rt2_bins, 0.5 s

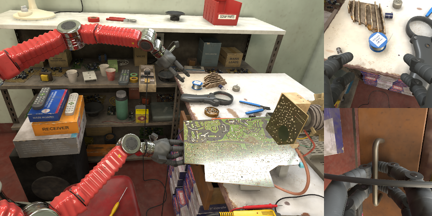R 852 33 27, 93 10 -34, 34 4 94, 0, tips 18 -6 146, 18 3 145, -18 4 145, -18 -5 145. L 883 401 205, 70 14 -70, 21 -98 1, 79, tips 18 48 147, 18 -48 147, -18 -48 146, -18 48 147. Camera 649 -573 629, 13 84 -53, 99 -12 5

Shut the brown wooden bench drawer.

0 151 128 128 128 128 128 255 128 128 128 128 128 128 128 128 128 128 128 128 128 128 128 128 128 128 94 128 128 128 128 128 128 128 128 128 128 128 128
